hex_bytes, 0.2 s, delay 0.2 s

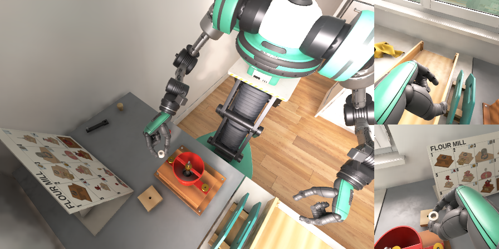R -61 566 273, 23 75 -62, -94 0 -35, 7, tips 15 31 124, 16 62 125, 7 45 63, -10 43 56, -22 42 51. L 356 553 101, -71 70 2, 2 0 100, 24, tips 15 -20 124, 15 -74 125, 6 -43 74, -10 -40 66, -22 -39 60. Base. Camera 775, 4 82 57, 100 -5 0

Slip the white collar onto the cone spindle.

92768F83A800800800FFF800800800800800800800800800800800800800800800800800800800800800C03800800800800800800800800800800800800800800800800800800
